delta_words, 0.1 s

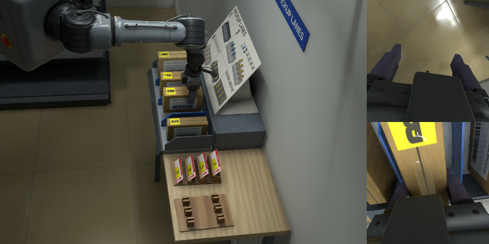R 112 1259 1413, -3 100 -1, -13 0 99, 62. L -382 1243 1850, 0 100 0, 78 0 -62, 94. Base. Camera 1397, 5 71 70, 100 -7 0

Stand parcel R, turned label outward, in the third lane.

R right 4 down 26 away 1 tipaway 0 close 10 L right 1 tipaway 0 B500500500
